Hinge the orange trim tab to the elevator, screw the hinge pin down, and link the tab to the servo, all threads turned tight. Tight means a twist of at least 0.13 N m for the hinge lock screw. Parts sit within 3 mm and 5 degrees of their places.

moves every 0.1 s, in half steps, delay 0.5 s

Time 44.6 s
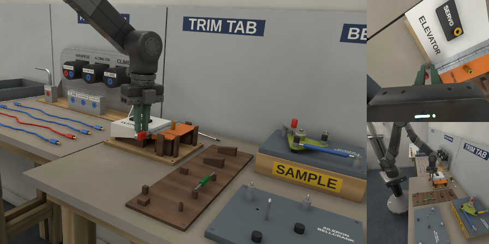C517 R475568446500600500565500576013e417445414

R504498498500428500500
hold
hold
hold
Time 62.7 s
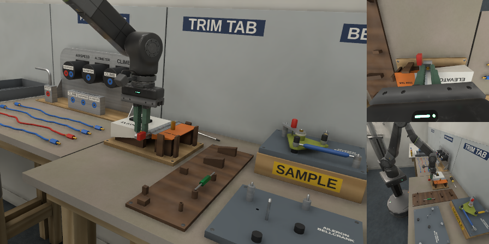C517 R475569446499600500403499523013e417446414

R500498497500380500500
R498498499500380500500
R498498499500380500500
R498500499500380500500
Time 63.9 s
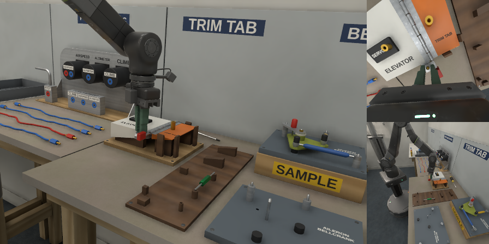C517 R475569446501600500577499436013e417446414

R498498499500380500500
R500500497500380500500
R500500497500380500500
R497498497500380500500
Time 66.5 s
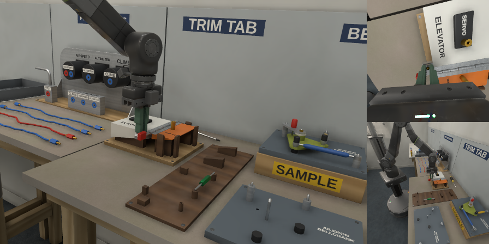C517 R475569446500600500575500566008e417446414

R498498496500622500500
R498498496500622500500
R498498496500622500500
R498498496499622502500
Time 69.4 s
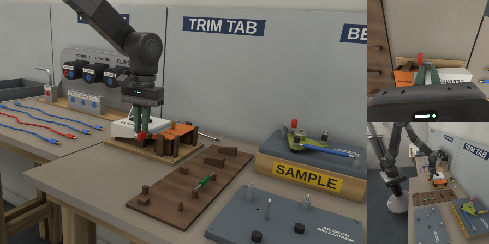C517 R475569446500600500402500518013e417446414

R498498499500396500500
R498498499500396500500
R498498499500394500500
R500498497500394500500
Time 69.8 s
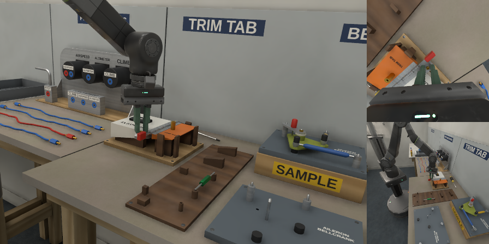C517 R476569446500600499418500443013e417446414

R500498497500396500500
R500498497500402500487
R498498496500438500500
R498498496500478500500
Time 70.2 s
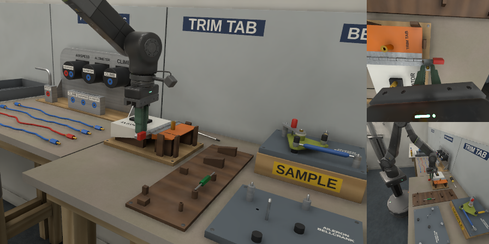C517 R475569446500600499490500400013e417446414

hold
hold
hold
R498498496500550500500
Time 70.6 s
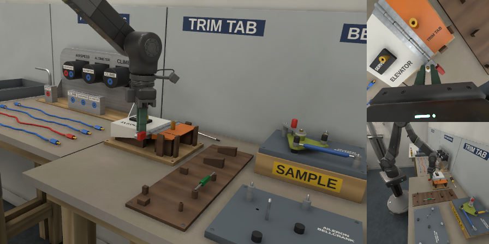C517 R476569446500600500551500414011e417446414

R498498496500600500500
R500498497500620500500
R500498497500622500500
R500498497500622500500
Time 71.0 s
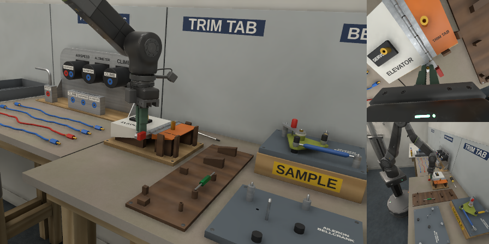C517 R475569446501600500554500416008e417446414

R500498497500624500500
R498498496500624500500
R498498496500622500500
R498498496500622500500
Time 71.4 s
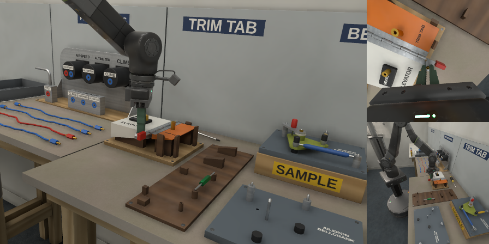C517 R475569446500600500479500402007e417446414

R498498496500624500500
R498498496499624502500
R498498496499614502510
R498498496498574499505
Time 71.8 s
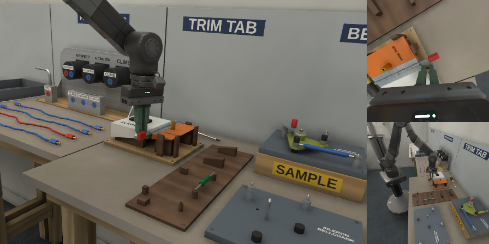C517 R475569446500600500411500455008e417446414

hold
R498498496500506500500
hold
hold
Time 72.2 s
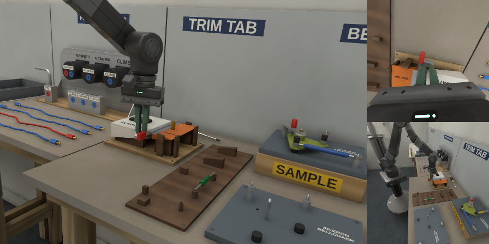C517 R476569446499600501408499539008e417446414

hold
hold
hold
R497492497
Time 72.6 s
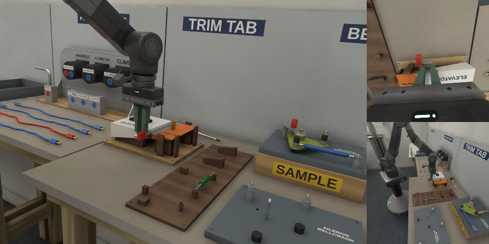C517 R476569446500600500414499550013e417446414

R498484499500498500540
R500474503498488499540
R504468508497472497540
R509468518494452495540
R516472525491432492523
R518484535489418491500
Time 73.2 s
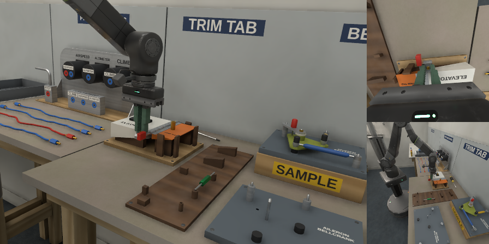C517 R475568446500600500414500550013e417445413

R520492539488410493500
R523496542485408493500
R523498542484406495500
R523498542481406495500
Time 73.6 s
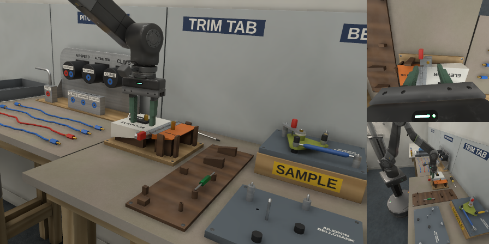C517 R477562449503600497403503525061e414445414

R523498542480408497500
R523498542476408498500
R523498542473408499500
R523496542472410500500
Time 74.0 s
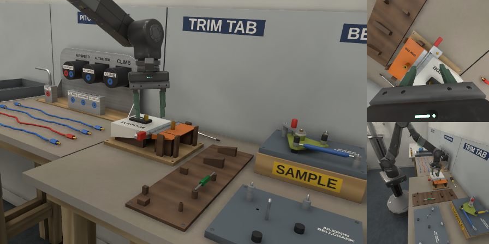C517 R482561458512599491409507460061e415448420

R520496542470410502500
R522498540469410503500
R523498542466412504500
R522498543463412504500
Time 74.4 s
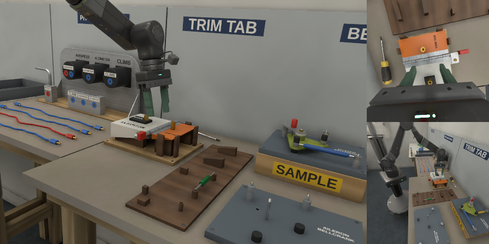C517 R487561467521597486456497410061e416453427

R522496543462412506500
R523496542459414506500
R522496540458416507500
R522498540455416508500
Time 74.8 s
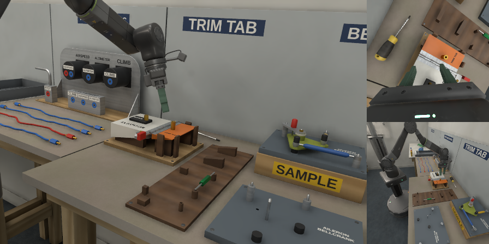C517 R493560476530594482521475406061e417458434

R522500540454418509500
R520506539451418510500
R520512536450420511500
R518520535447420512500
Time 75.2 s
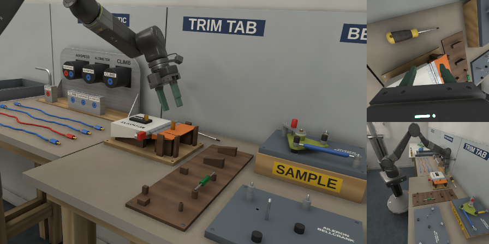C517 R498560486539589477572455448061e419466442

R518526532446422513500
R515530530446428513500
R514530527449434513500
R511528522458448510500
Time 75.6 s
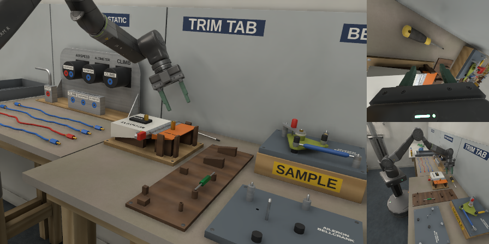C517 R503561495548584473588455516061e420474449

R507524513471464507500
R503518505485480503500
R502510501494492501500
R498504499
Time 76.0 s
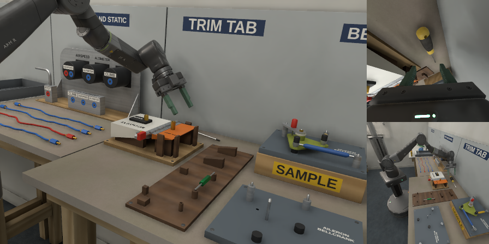C517 R507567502556577470566482573061e422485456

R498500499500500500500
hold
hold
R497506497
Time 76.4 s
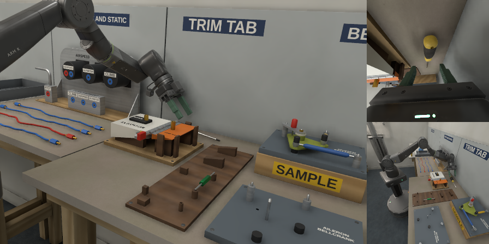C517 R508572505559574469547500588061e422490458

R497516497
R496530499
R496540499
R497540497
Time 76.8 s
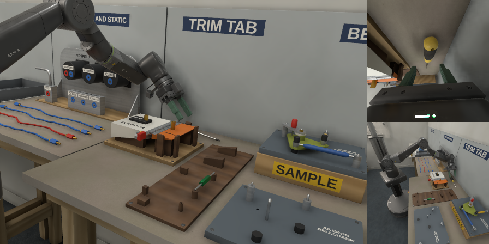C517 R508573505559574468547500588061e422491458

R498532499
R498522499
R498514499
hold
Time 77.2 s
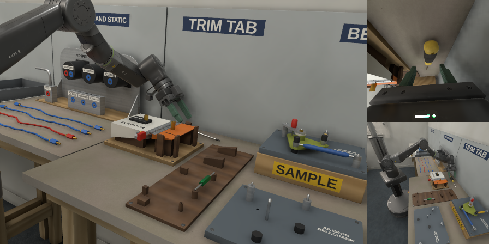C517 R508578505559574469547500588061e423494459

hold
R498498499500500500460
R498498499500500500460
R497498497500500500460
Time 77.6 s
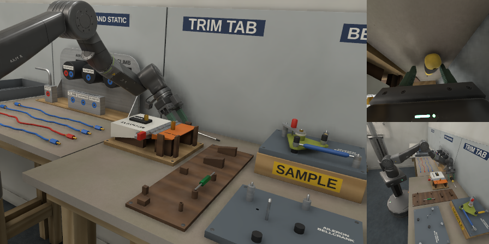C517 R508585505559574468547500588061e424497461

hold
R500496497501500498460
R500496497501500498467
hold
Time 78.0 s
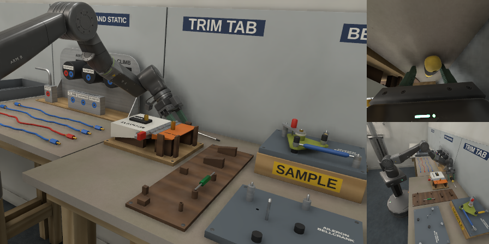C517 R508585505559574468547500588061e424498461

hold
R498498499
hold
hold
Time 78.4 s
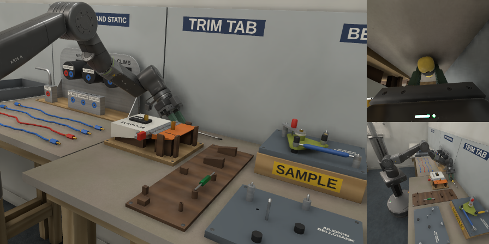C517 R508585505559574469547500588033e424497460

hold
R498492499
R498486499
R496474499
R496464499504504498500
R493454502512510494500
R491452505520518491500
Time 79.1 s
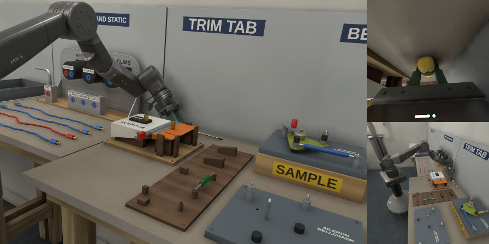C517 R508585505559574469547500588033e424497460

R488446511528528487500
R488442511535536485500
R490436510541540481500
R491434505541542481500
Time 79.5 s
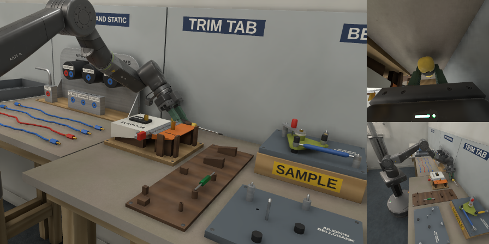C517 R508578506559575470550495587033e423493459

R492430501541540484500
R493428497542540485500
R492430488544542484500
R491434480544542484500
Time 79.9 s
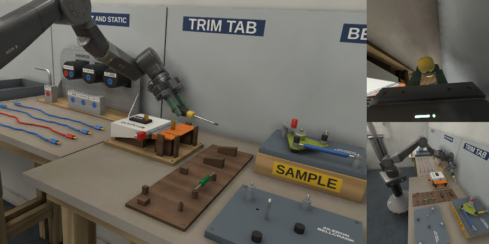C517 R506566508561575474567469567033e420485457

R487442472542540485500
R483450463543540488500
R481454457543540488500
R479454450543542488500
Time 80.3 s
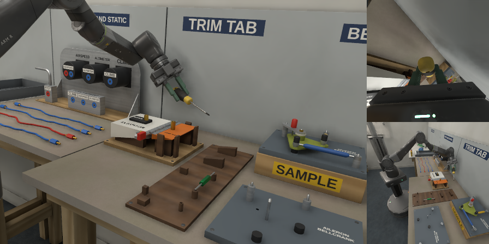C517 R504552508562575478577445531033e416475452

R477456446544542489500
R476456440544540489500
R473456432544540489500
R470458425546540491500
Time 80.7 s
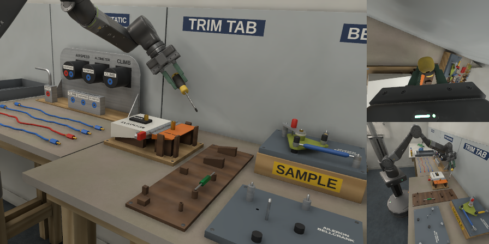C517 R501541501564575484574434488033e412463443

R467462420545540492500
R465466416545540492500
R461470415546538493500
R459474411545538495500
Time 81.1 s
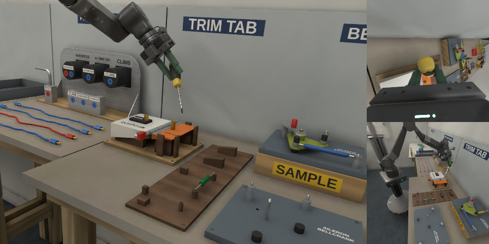C517 R496532488566574489558440446033e406450430

R457482407545538495500
R457492409545538495500
R461506420539534496500
R469518434532528498500
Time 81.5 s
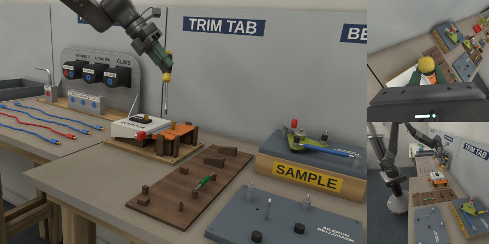C517 R489525471568573495535461415033e398438412

R478524457521518499500
R486524473513512500500
R494518488
R499510494
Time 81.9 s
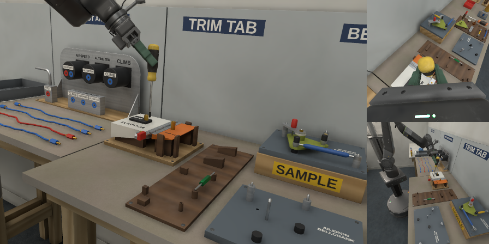C517 R480523452570571500509491401033e389431396

hold
hold
R498498499501500498500
hold
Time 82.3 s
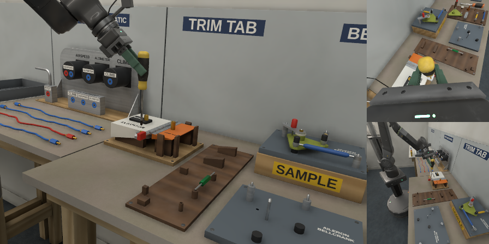C517 R477528446570571501499502400033e388430393

hold
R501502498
R501506498
R500508500502500501500
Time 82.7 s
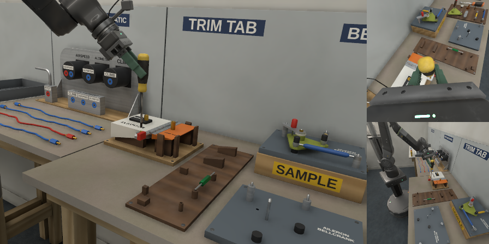C517 R477529446571571501499502400033e388430393

R500510500
R501512498
R500512497500502500500
R500508497500510500500
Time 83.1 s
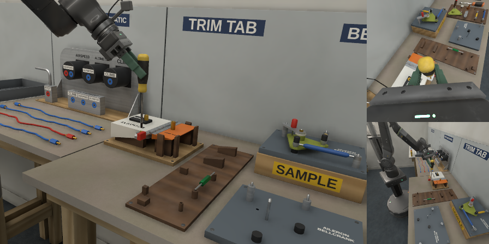C517 R477529446571571501499502400033e388431393

R498506499500518500500
R501506498500528500500
R501506496500532500500
R501504496502534501500
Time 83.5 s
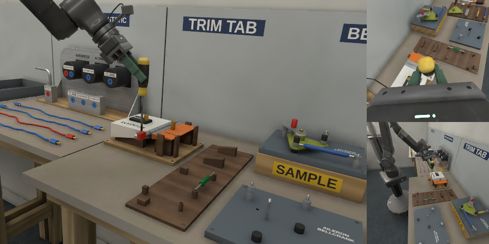C517 R477532446570571501498503400033e390431395

R501504496502536501500
R500504497501536498500
R500504497501536498500
R501504496503536500500
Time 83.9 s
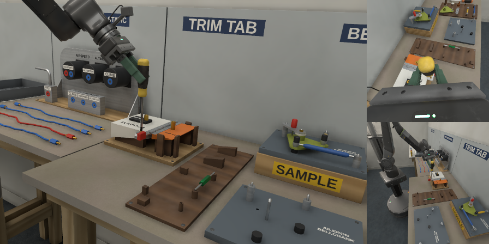C517 R477532446569571486477502403033e391432400

R501504496503536500500
R498504496501536498500
R498504496501536498500
R499504494501536498500
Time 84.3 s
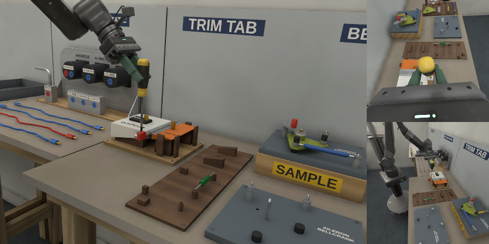C517 R477532446564571470456502410032e394435407

R499504494501536498500
R499504494501536498500
R501504496501538498500
R499504494501538498500
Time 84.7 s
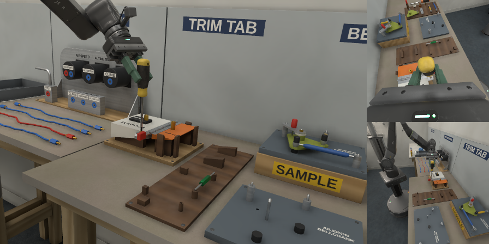C517 R476532445554571455434502425032e397439414

R498504496501538498500
R498504496501538498500
R498504496501538498500
R498504496501530498500
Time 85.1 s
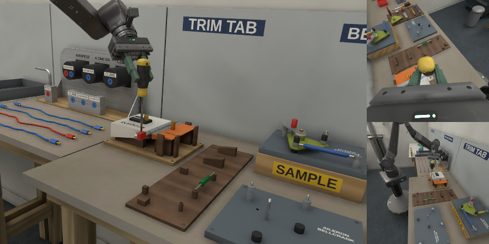C517 R476532445539571441415502447032e402443420

R498504496501522498500
R498504496501514498500
hold
hold
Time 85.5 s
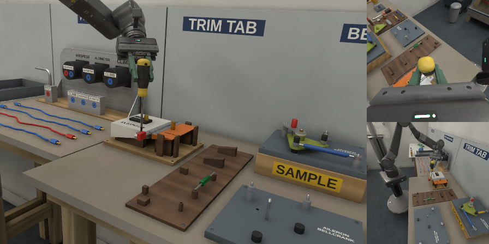C517 R476532445524571434406502467032e407447425

R501498496501500498500
R503492497501498498500
R508480499500492503500
R516472503499486507500
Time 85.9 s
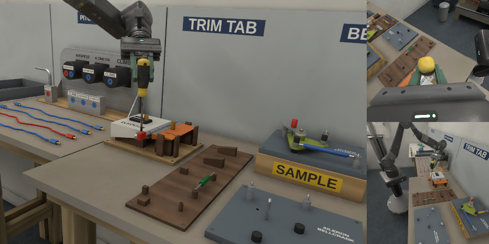C517 R476532445519571432403502476032e409449426

R529472508497476516500
R542476515496468525500
R551484523493458531500
R555490531491452534500
R554494535491450534500
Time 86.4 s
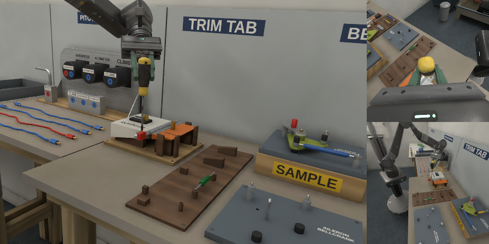C517 R477530445520571433404501472032e409448425

R550498540491450534500
R545502546489450532500
R541508551488450531500
R537516556486448530500
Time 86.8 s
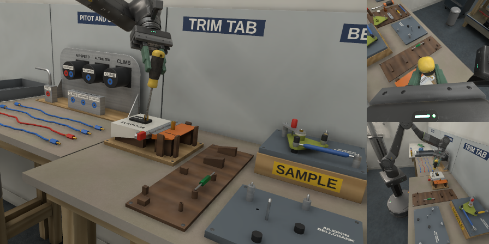C517 R487526449523573436416482448032e413451427

R532522559486446530500
R528524561485446532500
R521526560485446532500
R515528561485446532500
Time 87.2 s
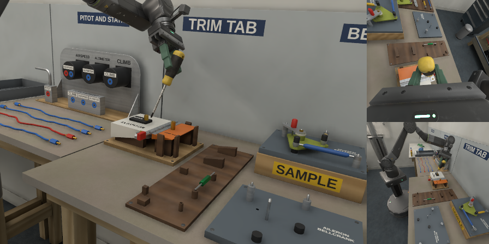C517 R499526461528575440452457424032e419459434

R509526559483446530500
R503528557482446529500
R499528556482446526500
R492528552482446526500
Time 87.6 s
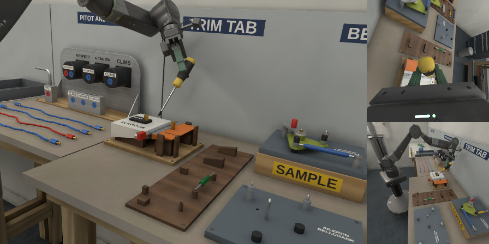C517 R505531472533576443491443418032e423469442

R487528548479446527500
R482528545479446527500
R480528541480446525500
R479526532478446524500
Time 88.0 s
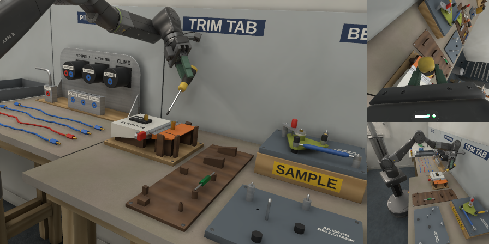C517 R507538485538577448536436432032e424479450

R477526528477446522500
R477524522475446521500
R478522518475446521500
R480520512474446520500
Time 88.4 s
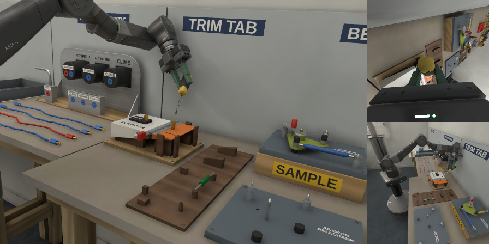C517 R505544496542577452570439463032e422484455

R484520507474446520500
R488520503472446519500
R493520497472448519500
R498526493472450516500
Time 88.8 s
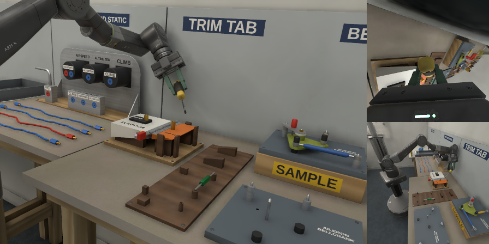C517 R500551503549577458587451511032e418483456

R505536491473450514500
R515552491473454514500
R525562494476458511500
R533568501480466509500
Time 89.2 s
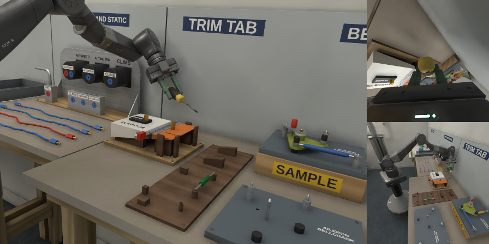C517 R498555504553576462581468549032e416481456

R536564506485476506500
R531558509492486504500
R521548509497492500500
R511536506500496500500
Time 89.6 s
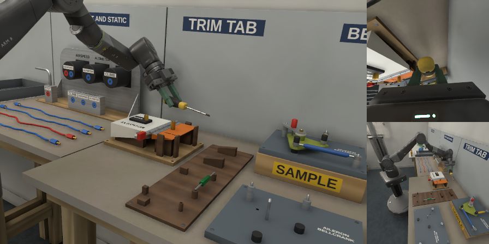C517 R500565503557575466561489579032e418483456

R503528500
R500520497
R498512499
R498502499
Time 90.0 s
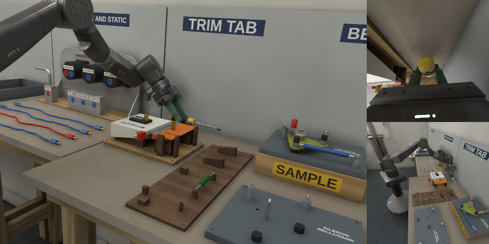C517 R507579505559574468548500588032e423494459

hold
hold
R498498499500500500514
hold
